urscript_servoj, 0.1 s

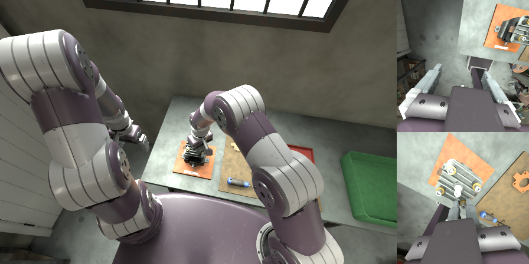R joints -40 46 21 84 0 29 -4, 397 90 976, 0 0 -100, 69 -72 0, 17. L joints 31 8 25 124 0 23 -31, 298 332 1089, 0 0 -100, 0 -100 0, 94. Torso joints 855. Base. Camera 11 17 1718, 54 11 -84, 21 -98 0
servoj([-0.6911, 0.8034, 0.3582, 1.4720, 0.0007, 0.5073, -0.0747]) # right
rq_move(209) # right
servoj([0.5398, 0.1479, 0.4292, 2.1646, -0.0002, 0.4008, -0.5396]) # left
rq_move(0) # left
set_torso([0.855])
set_base([0.000, 0.000, 0.0000])

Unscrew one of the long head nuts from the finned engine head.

servoj([-0.6883, 0.7993, 0.3635, 1.4722, 0.0090, 0.5031, 0.4233]) # right
set_base([0.000, 0.000, 0.0004])
